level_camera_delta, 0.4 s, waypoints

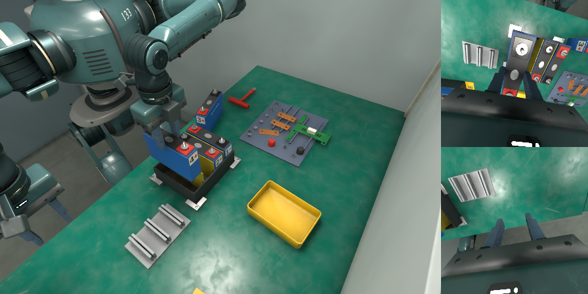R -335 434 210, 0 100 0, -59 0 -81, 46. L -141 420 421, -1 100 0, 59 0 80, 39. Base. Camera 1425, -3 73 68, 100 4 0

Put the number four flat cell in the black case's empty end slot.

R500500501499500499500 L500524501500501500490
